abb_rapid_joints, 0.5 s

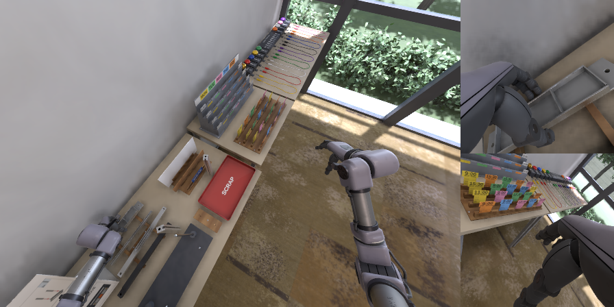R joints 8 35 117 30 -84 15, 500 -400 293, 0 0 -100, 100 0 0, 96, tips 15 -12 123, 26 105 124, 5 106 125, -16 106 122, -40 102 103. L joints -31 41 93 12 -53 79, 249 561 27, -11 -18 -98, -46 -86 21, 63, tips 15 -8 124, 24 -86 126, 5 -86 125, -11 -40 66, -27 -38 60. Torso joints 538. Base. Head 0 63. Camera 223 0 891, 45 0 -89, 0 -100 0
T_ROB_R: MoveAbsJ [8.1,34.8,117.1,30.1,-84.1,15.1], vmax, fine, tool0;
T_ROB_R: g_MoveTo 96.0;
T_ROB_R: Set_thumb [15.0,-12.1,123.1];
T_ROB_R: Set_index [25.9,105.4,124.4];
T_ROB_R: Set_middle [5.0,106.3,125.3];
T_ROB_R: Set_ring [-16.1,106.2,121.7];
T_ROB_R: Set_little [-39.7,102.0,103.2];
T_ROB_L: MoveAbsJ [-31.0,41.3,92.9,12.1,-53.5,79.3], vmax, fine, tool0;
T_ROB_L: g_MoveTo 63.3;
T_ROB_L: Set_thumb [14.9,-7.7,124.2];
T_ROB_L: Set_index [24.0,-85.7,125.6];
T_ROB_L: Set_middle [5.0,-86.3,125.5];
T_ROB_L: Set_ring [-11.3,-40.2,66.0];
T_ROB_L: Set_little [-27.1,-37.8,59.5];
Set_torso [538.1];
Set_base [0.0,0.0,0.0];
Set_head [0.0,63.0];

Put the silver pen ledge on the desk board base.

T_ROB_R: MoveAbsJ [8.1,34.8,117.1,30.1,-84.1,15.2], vmax, fine, tool0;
T_ROB_R: Set_thumb [15.0,-12.0,123.1];
T_ROB_L: MoveAbsJ [-31.1,41.3,92.9,12.0,-53.5,79.5], vmax, fine, tool0;
T_ROB_L: g_MoveTo 46.4;
T_ROB_L: Set_thumb [14.9,-16.9,124.2];
T_ROB_L: Set_index [23.7,-77.2,125.6];
T_ROB_L: Set_middle [5.0,-78.8,125.5];
T_ROB_L: Set_ring [-11.6,-40.5,65.2];
T_ROB_L: Set_little [-27.4,-37.7,59.6];
